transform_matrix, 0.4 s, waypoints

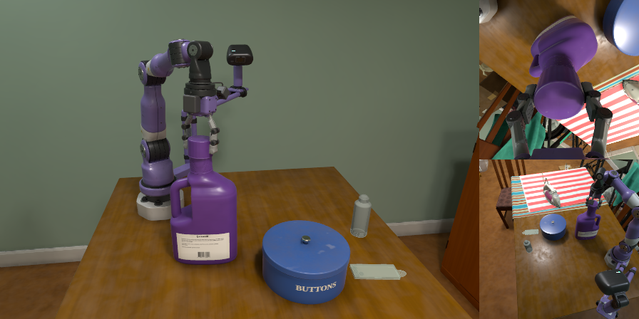R 272 -80 302, 2 -9 -100, 98 19 0, 56. Camera 793 -596 579, -57 72 -39, 79 62 0
matrix: -0.191 0.981 0.019 0.272 0.977 0.192 -0.089 -0.080 -0.091 0.001 -0.996 0.302; gripper: 0.056

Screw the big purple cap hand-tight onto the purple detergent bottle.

matrix: -0.199 0.980 0.000 0.271 0.980 0.199 -0.004 -0.082 -0.003 -0.001 -1.000 0.297; gripper: 0.046
